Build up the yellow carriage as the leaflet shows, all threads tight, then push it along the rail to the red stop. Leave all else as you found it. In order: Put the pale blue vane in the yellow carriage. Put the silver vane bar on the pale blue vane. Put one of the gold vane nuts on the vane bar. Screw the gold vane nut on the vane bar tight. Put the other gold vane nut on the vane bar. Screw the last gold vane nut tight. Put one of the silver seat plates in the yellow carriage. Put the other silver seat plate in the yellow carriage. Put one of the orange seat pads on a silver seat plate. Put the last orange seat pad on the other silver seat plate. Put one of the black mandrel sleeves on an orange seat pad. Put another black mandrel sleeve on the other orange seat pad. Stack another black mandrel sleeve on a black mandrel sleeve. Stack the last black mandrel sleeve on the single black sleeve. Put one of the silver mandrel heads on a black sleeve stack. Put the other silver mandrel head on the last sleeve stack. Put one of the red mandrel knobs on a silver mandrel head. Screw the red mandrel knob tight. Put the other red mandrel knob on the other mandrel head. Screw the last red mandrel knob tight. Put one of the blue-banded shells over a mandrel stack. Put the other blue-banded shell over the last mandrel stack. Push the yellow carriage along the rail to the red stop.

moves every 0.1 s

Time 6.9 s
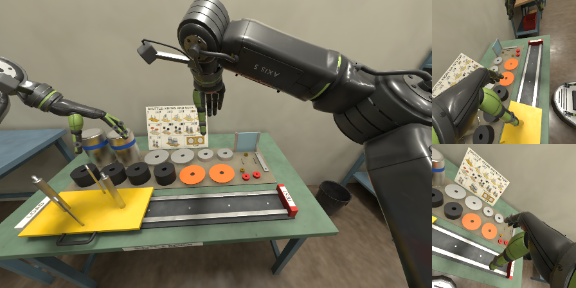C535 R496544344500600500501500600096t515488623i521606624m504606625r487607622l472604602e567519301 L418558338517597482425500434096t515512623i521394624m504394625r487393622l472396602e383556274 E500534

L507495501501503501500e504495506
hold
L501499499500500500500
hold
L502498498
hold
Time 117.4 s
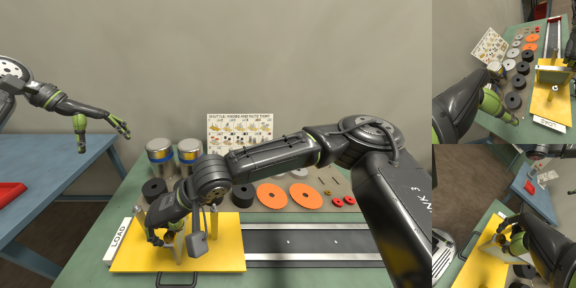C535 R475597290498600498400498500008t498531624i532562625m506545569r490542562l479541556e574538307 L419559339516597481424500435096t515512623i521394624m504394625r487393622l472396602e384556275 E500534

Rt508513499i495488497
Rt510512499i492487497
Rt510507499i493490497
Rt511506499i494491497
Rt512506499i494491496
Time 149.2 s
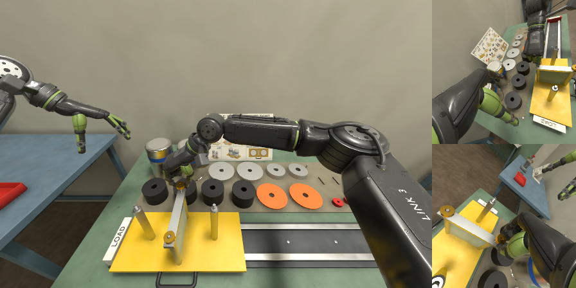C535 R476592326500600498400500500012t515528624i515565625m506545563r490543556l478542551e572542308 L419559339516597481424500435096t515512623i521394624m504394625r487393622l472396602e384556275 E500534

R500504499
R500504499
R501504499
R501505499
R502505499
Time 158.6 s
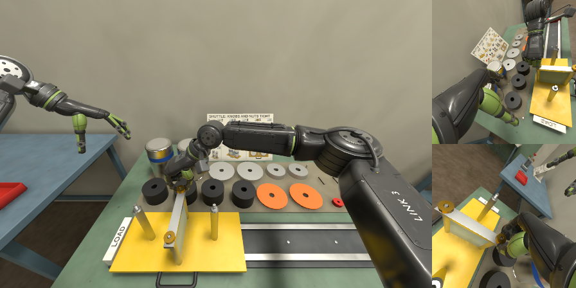C535 R476597326500600497400500500012t514528624i516565626m506544570r490542562l478541556e572545309 L419559339516597481424500435096t515512623i521394624m504394625r487393622l472396602e384556275 E500534

Rt503497500i498503500
Rt502495500i499504500
Rt498496500i501503500
Rt491499500i508500500
Rt485504500i514496500
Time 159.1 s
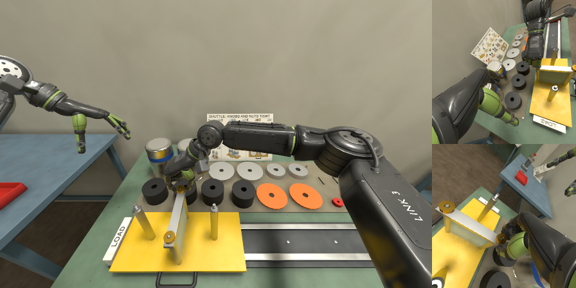C535 R476596326500600497400500500018t511524624i519569626m506544570r490542562l478541556e572545309 L419559339516597482424500435096t515512623i521394624m504394625r487393622l472396602e384556275 E500534

Rt484508500i515493500
Rt490509499i510492499
Rt499510499i501490498
Rt507512499i494488497
Rt510512499i492487497
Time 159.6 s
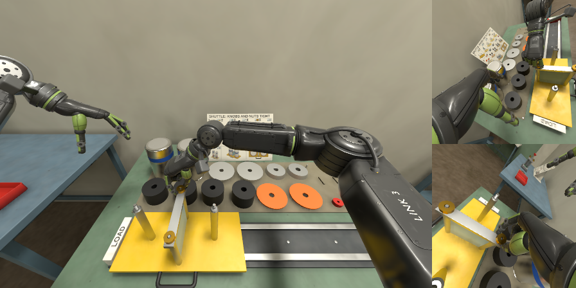C535 R475597326500600497400500500001t501535623i530559625m506544570r490542562l478541556e572545309 L419559339516597481424500435096t515512623i521394624m504394625r487393622l472396602e384556275 E500534

Rt510507500i494491498
Rt511506499
Rt511506498i494492496
Rt512507498i493491496
Rt512508497i492491495
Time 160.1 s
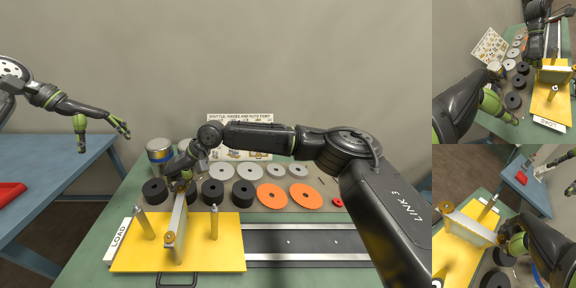C535 R475596326500600497400500500007t506531624i525562626m506544570r490542562l478541556e572545309 L419559339516597481424500435096t515512623i521394624m504394625r487393622l472396602e384556275 E500534

Rt512509497i493490496
Rt512511496i494489496
Ri495488496
Rt508513496
Rt503498500i498501500
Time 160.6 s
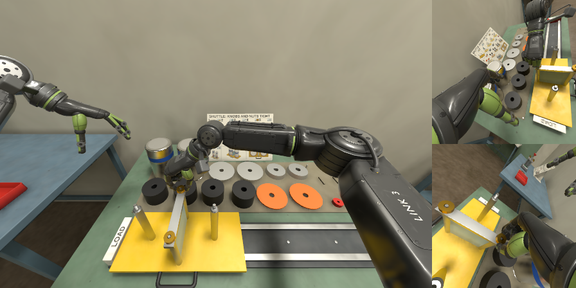C535 R476597326500600497400500500011t516528624i515565625m506544570r490542562l478541556e572545309 L419559339516597481424500435096t515512623i521394624m504394625r487393622l472396602e384556275 E500534

Rt501495500i499504500
Rt500495500i500504500
Rt494497500i505502500
Rt487502500i512499500
Rt483506500i516494500
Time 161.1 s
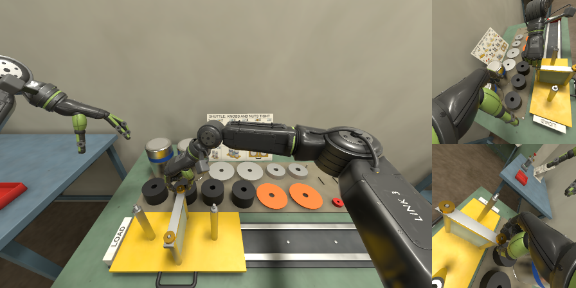C535 R476597326500600497400500500017t508525624i523568626m506544570r490542562l478541556e572545309 L419559339516597482424500435096t515512623i521394624m504394625r487393622l472396602e384556275 E500534

Rt487509500i513492500
Rt495510499i504491499
Rt504512499i496489498
Rt509512498i492487496
Rt511507500i494490497
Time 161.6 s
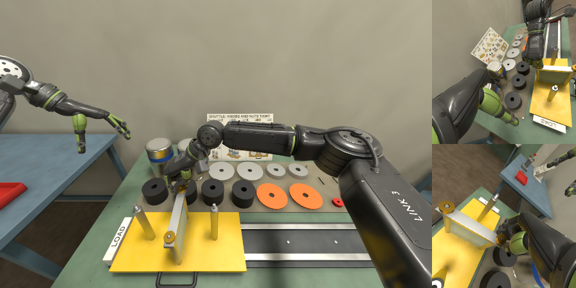C535 R475597326500600497400500500002t500536623i529560626m506544570r490542562l478541556e572545309 L419559339516597481424500435096t515512623i521394624m504394625r487393622l472396602e384556275 E500534

Ri494490497
Rt512506499i494491497
Rt512507498i493490496
Rt512507497i492490496
Rt512509496i493490495
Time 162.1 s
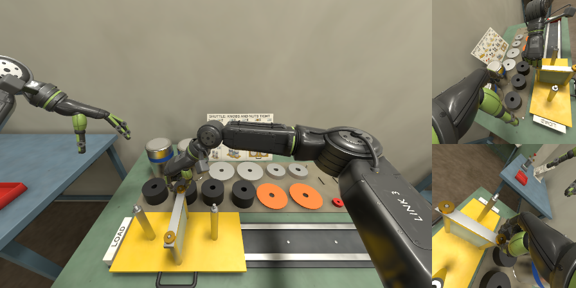C535 R475596326500600497400500500009t507530624i523563626m506544570r490542562l478541556e572545309 L419559339516597481424500435096t515512623i521394624m504394625r487393622l472396602e384556275 E500534

Rt512510496i493489495
Rt511512496i495488496
hold
Rt503499500i498500500
Rt501496500i499503500
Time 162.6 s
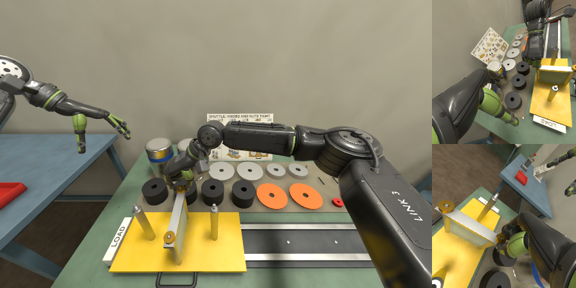C535 R476597326500600497400500500013t516528624i515566626m506544570r490542562l478541556e572545309 L419559339516597481424500435096t515512623i521394624m504394625r487393622l472396602e384556275 E500534

Rt501495500i499504500
R501499498t497496500i502503500
Rt490499500i509500500
Rt484504500i515495500
Rt484508500i515492500
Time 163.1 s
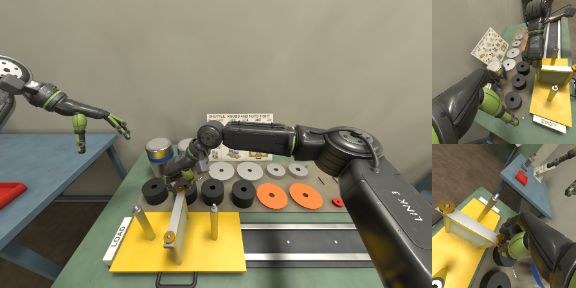C535 R475597326500600497400500500015t504526624i527567626m506544570r490542562l478541556e572545309 L419559339516597481424500435096t515512623i521394624m504394625r487393622l472396602e384556275 E500534

Rt491509499i508491499
Rt501511499i499490498
Rt508513499i493488497
Rt510512499i493488497
Rt510507499i494491497
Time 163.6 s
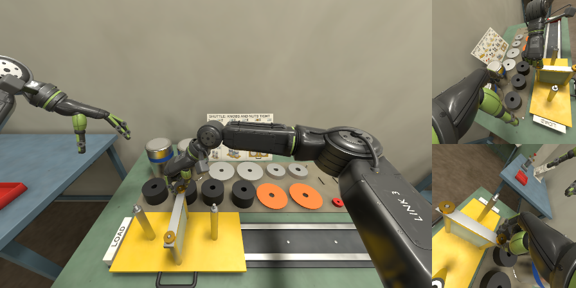C535 R475597326500600497400500500002t501535624i529559626m506544570r490542562l478541556e572545309 L419559339516597481424500435096t515512623i521394624m504394625r487393622l472396602e384556275 E500534

Rt511506499i494491497
Rt511506498i493491496
Rt512507498i493491496
Rt513509497i493490496
Rt513510497i493490496
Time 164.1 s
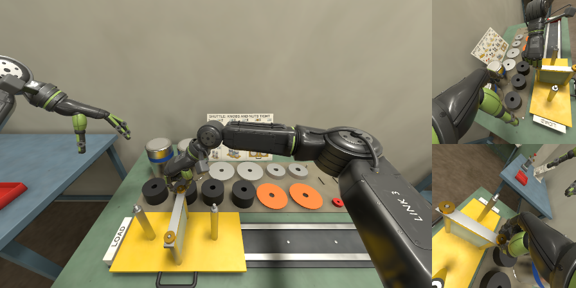C535 R475597326500600497400500500009t507530624i522563626m506544570r490542562l478541556e572545309 L419559339516597481424500435096t515512623i521394624m504394625r487393622l472396602e384556275 E500534

Rt512511496i494489496
Rt511513496
hold
Rt503498500i498502500
Rt502495500i499504500
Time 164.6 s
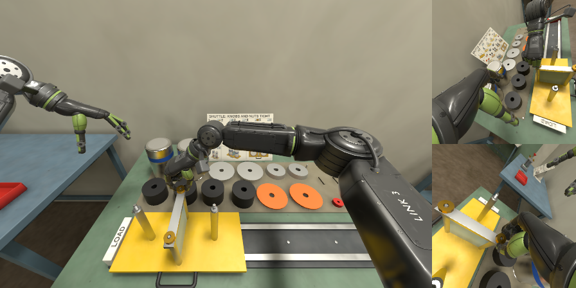C535 R476597326500600497400500500013t515527624i515567626m506544570r490542562l478541556e572545308 L419559339516597481424500435096t515512623i521394624m504394625r487393622l472396602e384556275 E500534

Rt499495500i500504500
Rt493498500i506501500
Rt486502500i513497500
Rt484507500i516493500
Rt488509499i511492499
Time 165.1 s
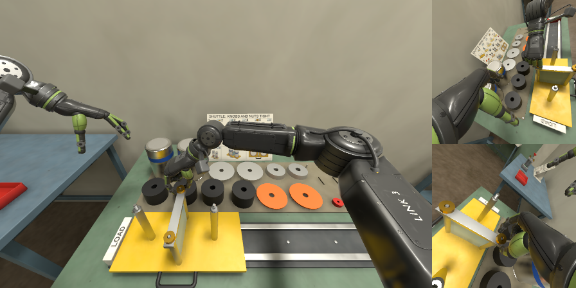C535 R476597326500600497400500500012t501527624i529565626m506544570r490542562l478541556e572545309 L419559339516597481424500435096t515512623i521394624m504394625r487393622l472396602e384556275 E500534

Rt497510500i503491499
Rt506512499i495488497
Rt510512499i493487497
Rt511507499i494491497
Ri494491497
